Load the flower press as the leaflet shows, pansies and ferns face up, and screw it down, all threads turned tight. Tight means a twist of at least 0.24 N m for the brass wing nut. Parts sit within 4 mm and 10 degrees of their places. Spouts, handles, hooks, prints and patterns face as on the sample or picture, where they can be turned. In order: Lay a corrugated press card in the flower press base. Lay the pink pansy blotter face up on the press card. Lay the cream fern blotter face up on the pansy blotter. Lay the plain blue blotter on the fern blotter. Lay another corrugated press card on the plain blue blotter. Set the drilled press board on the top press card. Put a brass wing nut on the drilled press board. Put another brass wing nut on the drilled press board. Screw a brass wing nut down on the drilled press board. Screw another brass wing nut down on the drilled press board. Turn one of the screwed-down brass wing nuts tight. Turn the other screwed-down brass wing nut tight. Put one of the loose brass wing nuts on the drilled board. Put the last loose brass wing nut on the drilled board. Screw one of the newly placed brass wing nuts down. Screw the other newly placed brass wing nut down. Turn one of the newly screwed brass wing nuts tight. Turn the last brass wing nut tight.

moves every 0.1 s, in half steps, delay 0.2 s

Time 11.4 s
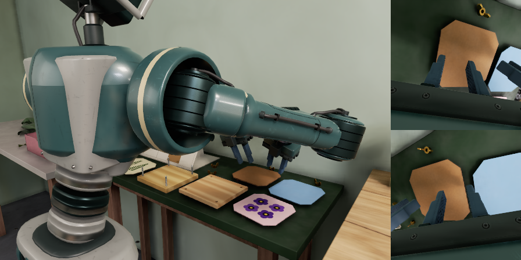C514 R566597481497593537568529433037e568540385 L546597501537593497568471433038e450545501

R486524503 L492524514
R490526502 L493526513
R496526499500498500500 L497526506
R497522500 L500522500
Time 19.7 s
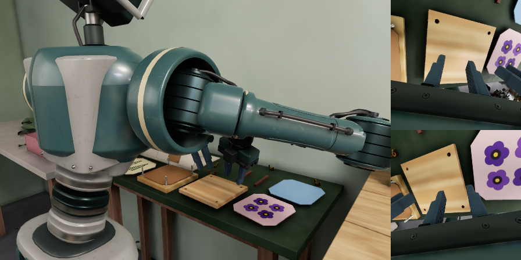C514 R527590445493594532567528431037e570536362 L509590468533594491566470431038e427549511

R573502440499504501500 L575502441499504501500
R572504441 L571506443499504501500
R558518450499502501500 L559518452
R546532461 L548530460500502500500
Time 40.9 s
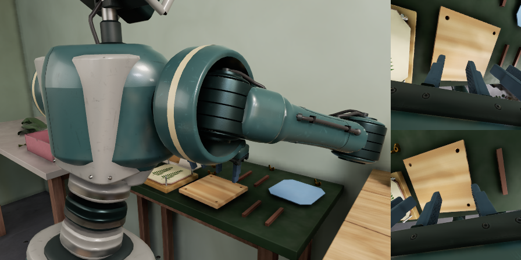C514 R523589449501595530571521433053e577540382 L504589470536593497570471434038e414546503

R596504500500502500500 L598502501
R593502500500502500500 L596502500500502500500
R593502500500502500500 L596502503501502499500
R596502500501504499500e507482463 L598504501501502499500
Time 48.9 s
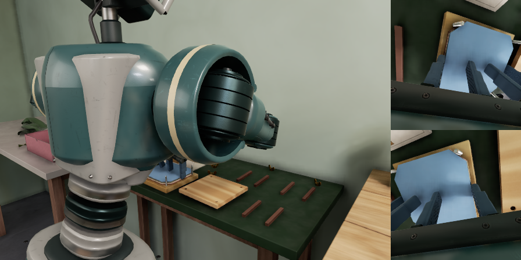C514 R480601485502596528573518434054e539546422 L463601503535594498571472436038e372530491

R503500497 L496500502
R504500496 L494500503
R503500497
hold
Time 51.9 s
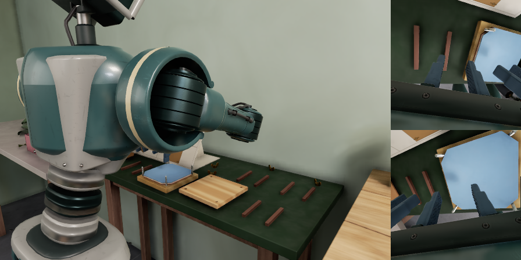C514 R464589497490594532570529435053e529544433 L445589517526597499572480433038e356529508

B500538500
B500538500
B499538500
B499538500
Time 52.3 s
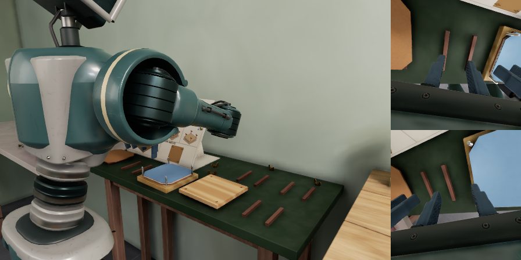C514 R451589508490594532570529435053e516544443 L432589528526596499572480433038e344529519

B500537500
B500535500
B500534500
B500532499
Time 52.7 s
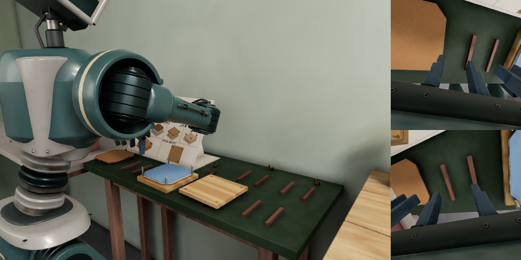C514 R440589517491594532570529435053e503544454 L420589538526596498572479433038e331529529

B500530499
B500528500
B500525500
B500522500
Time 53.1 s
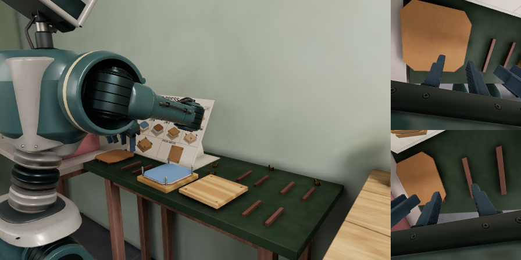C514 R427589528491594532570529435053e492544463 L408589548526596498572479433038e320529539

B499519500
B499516500
B500512500
B500508500
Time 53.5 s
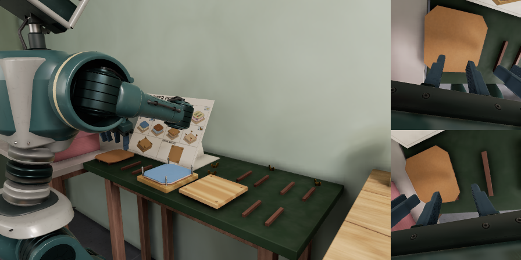C514 R420589534491594532570529435053e485544470 L400589555526596498572479433038e312529545

B500505500
hold
hold
hold
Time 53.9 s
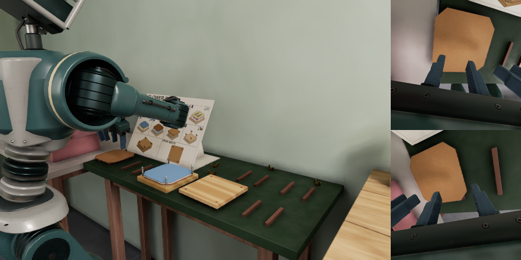C514 R416589537491594532570529435053e481544472 L397589557526596498572479433038e309529548

R503500511500494500484 L499500507500494500515
R504504523500490500500 L498504517500490500500
R504526531500490500500 L499526524501490501500
R504546534500490500500 L502546527500492503500
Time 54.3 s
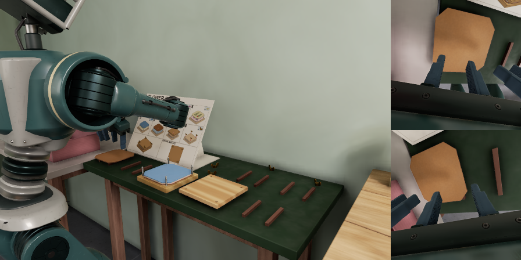C514 R417589538490594532571529436049e481543472 L397589558526596499573479435042e309529548

R504550525 L504548523
R502540513 L500538514
R499520504 L500520506
hold
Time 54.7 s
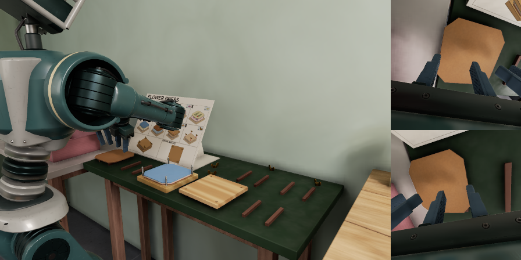C514 R418597544488594531575529441037e478546473 L397597563525597500576480439053e311532549

hold
hold
R501510499 L500510497
R501522496 L500520497
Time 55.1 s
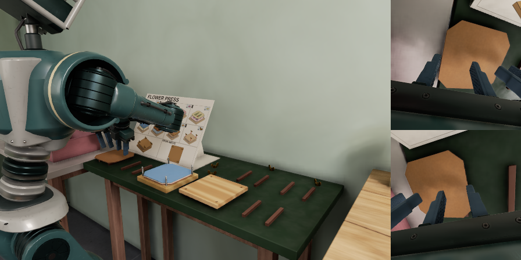C514 R417599545488594531575529441037e477547473 L397600564525597500576481438053e311532549

R503526497 L500524497
R500524500 L501520499
R499520501 L501518499
R496514502 L501514499
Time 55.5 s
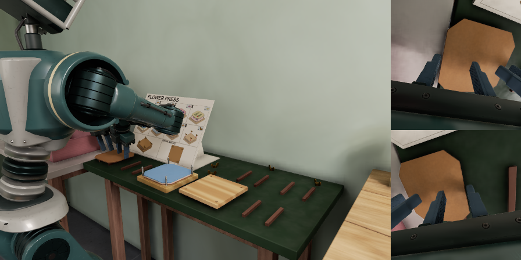C514 R418604544488594531575529441037e477549472 L397604563525597500576481438053e312533549

R494506503 L506508497
R495502506 L507502496
R493500507 L508500494
R492500506 L510498493
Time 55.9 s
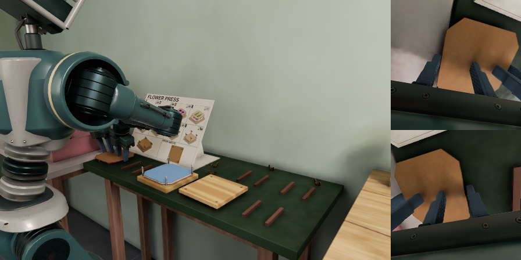C514 R417606545488594531575529441037e476550473 L398606563525597500576481438053e313535549

R490498505 L508498491501500499500
hold
R490498505
hold
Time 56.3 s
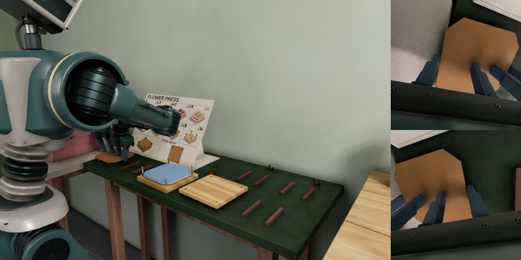C514 R417606545489595530575528440038e475550473 L398606562524597502577483439054e313535549

R490496505503500503500 L510498493
R490482505 L510482493
R490462505 L507464493
R490442505 L508448491
R493434502 L511438488497502497500
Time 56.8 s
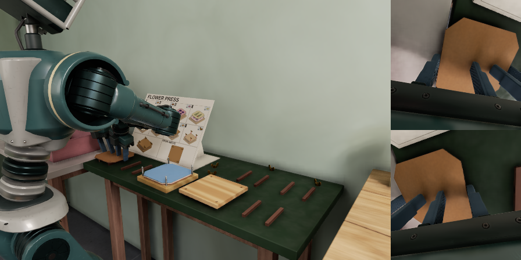C514 R416605545490595530575527440038e475549474 L398605562524597503577483439054e313535549

R508436488 L525438477
R523448472 L540450461497504497500
R542468455503500503500 L559472443
R556488443503502503500 L571492433
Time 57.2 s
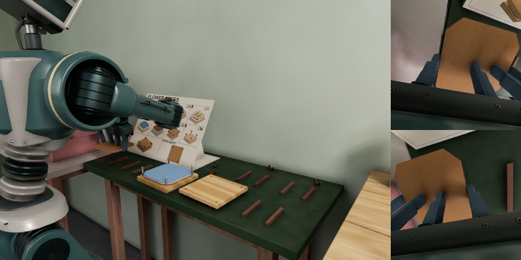C514 R418593544490595530575527440038e478544474 L400593561524597503577483439054e313532550

R562496437 L578498428497504497500e576532527
R563498436 L578498425e584530524
R560498436502502504500 L577498427e587532518
R559500437 L577500427497504497500e591532514
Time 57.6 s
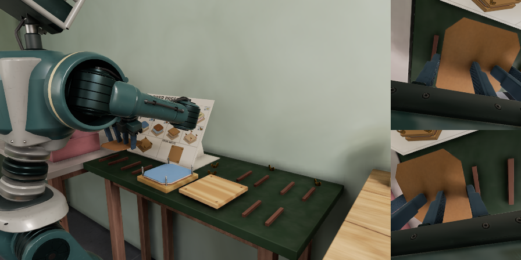C514 R431589532490595531574528439038e492543464 L413589549523597502576483438054e326538555

R562500437501500501500 L577500427
R562498437501500501500 L577498427
R562498434503502503500 L578498425497504494500
R562498434e539486405 L578500425
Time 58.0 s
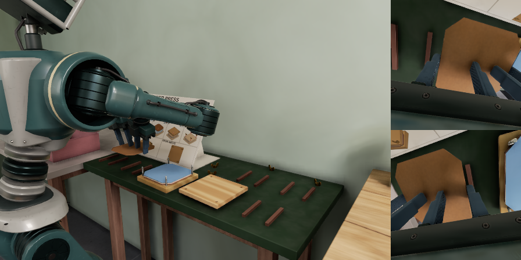C514 R446590517490595530573528438038e505544447 L429589535523597502575484436054e345544558

R562498437e532482404 L577498427
R562498437501500501500e525480403 L577498427497504497500
R560500436501502501500 L577498427
R559500437 L577500427
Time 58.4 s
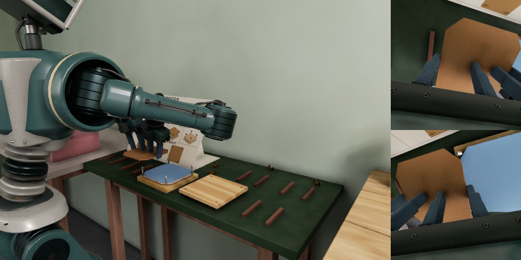C514 R461589503490595531572528437038e514541426 L444590520524597502574483435054e367549556

R553502446503500503500 L570502434496502496500
R542506455 L559504443
R530510468 L544508456
R518512481 L533508468
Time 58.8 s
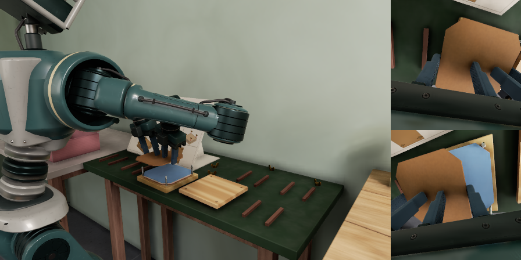C514 R475590489491595531571528435038e516536405 L459590507523597502573483434054e386550548

R504506493 L519504480
hold
L507498493
L507498493
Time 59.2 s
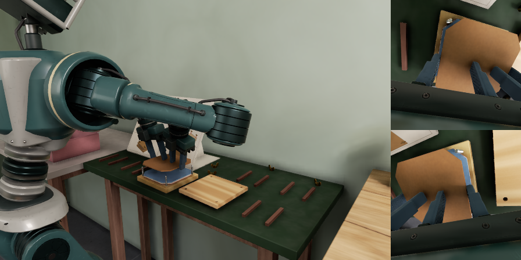C514 R481592483491595531571528435038e515535396 L465592501524597502573483434054e392551544

R492500506 L507500493
R492506506 L505504494497502497500
R490510507 L505508494499500499500
R490512507503498506500 L505510494
R490514507 L505512494
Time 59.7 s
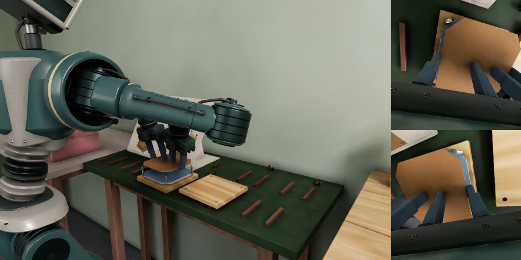C514 R481593483491595530571528435038e515535396 L465593501524597501573483434054e392552544

R490514507 L505512494
R490514507 L505514494
R492516506 L507516493
R490518505 L507516493
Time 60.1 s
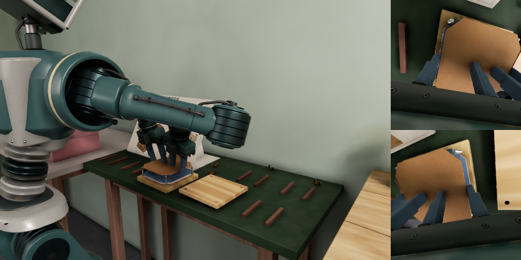C514 R481596483490595531571528435038e515536396 L465596501523597502573484434054e392553543

R490512505 L507508493497502497500
hold
hold
L505498491497500497500
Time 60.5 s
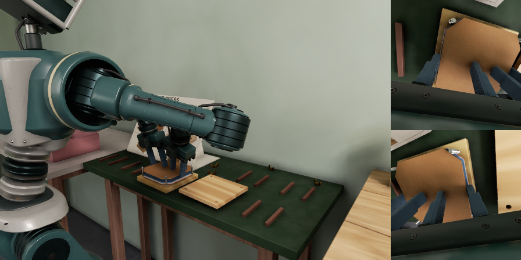C514 R481599483490595531571528436038e515538396 L465599502523597502573484434054e391554543

hold
R492498506
R494498503 L504500496
R497498500 L501500499
R499500499 L500500500
R501500496 L499500501
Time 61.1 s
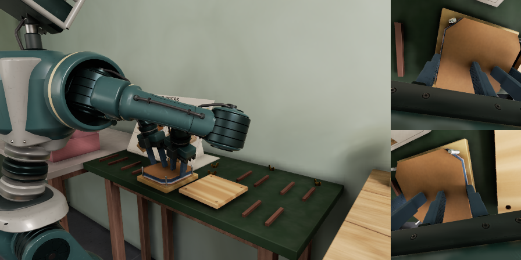C514 R481599483489595531571529436038e515538396 L465599501523597502573484434053e391554543

R505500494501500501500 L496500504
R505500494 L495500506
hold
hold
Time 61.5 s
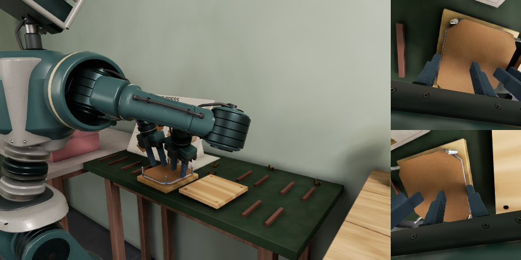C514 R482599482488594532571530436037e515537394 L464599502524597501573483434053e390554544

hold
R500492500 L500488500
R500482500 L500474500
R500472500 L497460500496500496500
R500464500 L494456503490502490500
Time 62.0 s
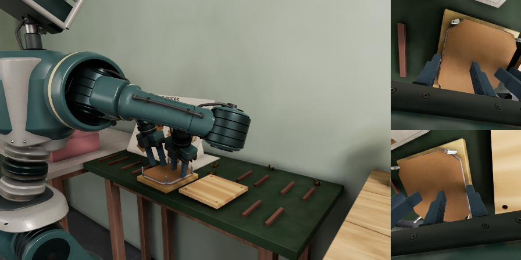C514 R482599482488594532571530436037e514537394 L464598502524597501573483434053e390554544

R499462501501500501500 L492464506488502486500
R497466500504502504500 L493478504487502485500
R499474501504502504500e501484493 L497486503488500489500
R499482501503502503500 L499492501493500493500
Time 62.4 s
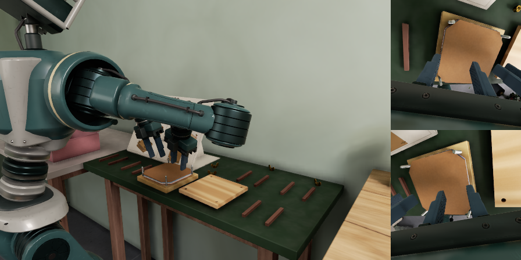C514 R482592482488594532571531436037e515534393 L463590503530595495571474435053e386552547

L499496501
hold
hold
hold
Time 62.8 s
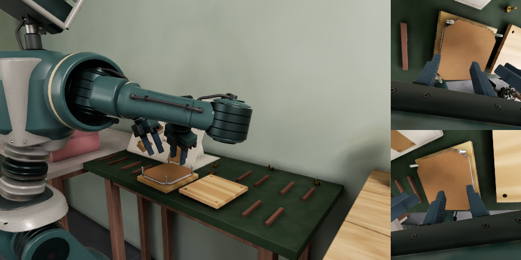C514 R482587482487593535569534436037e515532392 L463588503535593489569466436053e381553549

B500499500
B501493500
B503486500
B504479500
B505474500
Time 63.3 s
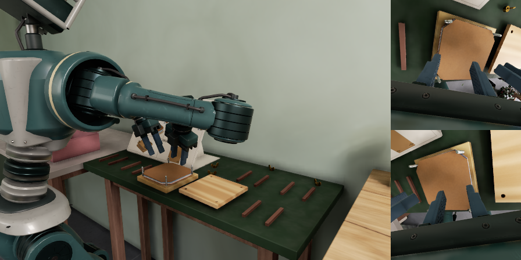C514 R483587481487593535569534436037e516532391 L464588502536593489569466436053e382553548

B505470500
B506468500
B506468500
B505470500
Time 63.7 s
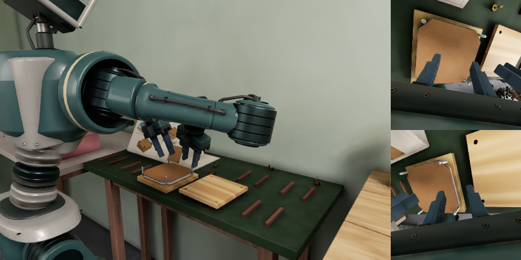C514 R494588475486593535569534436037e526532386 L475588496535593489569466436053e392553543

B505473500
B504478500
B503484500
B501491500
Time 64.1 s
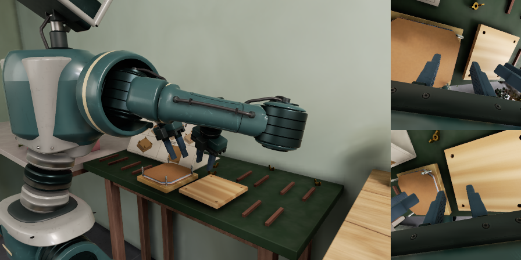C514 R505587469486593535569534436037e537532379 L486588489535593489569466436053e404553536

R499498501
hold
hold
hold
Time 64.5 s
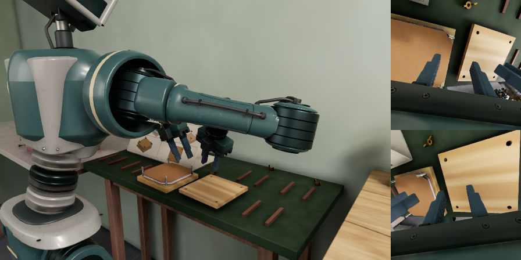C514 R508587467486593535569534436037e541532376 L489588488535593489569466436053e408553533

hold
R511502488500500500521 L511502488500500500505
R522504474 L523504475
R537506455 L538506456
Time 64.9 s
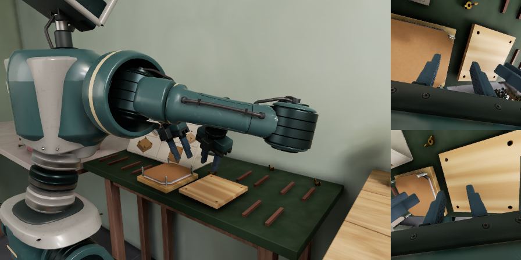C514 R508587467486593535569534436038e541532377 L489588488535593489569466436053e408553533

R546510445 L548510446501502501500
R546522448 L548522449
R538536456 L538534459
R523538472 L523538475
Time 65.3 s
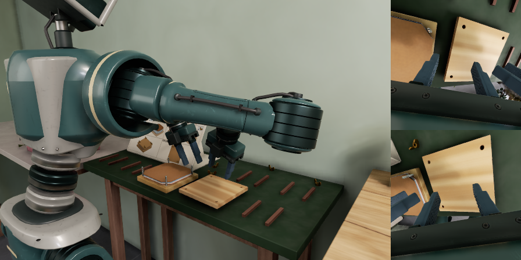C514 R517589457486593535569534436058e538528365 L498590478535593489569467435058e418554528

R512532487497500500500 L512532487
R504518496 L504518496
R501506499500500500500
R500500500
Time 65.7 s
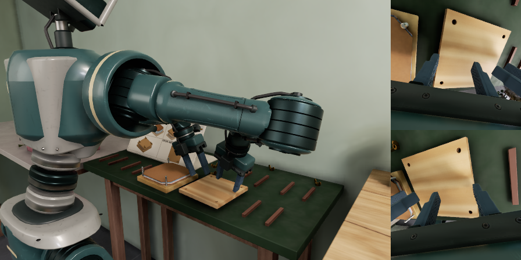C514 R521596452486593534569534436058e535527359 L503597473535593490569467435058e423557522

hold
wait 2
R501512501 L500512500503502500500
R503526500 L501524501
R500530500 L501528501
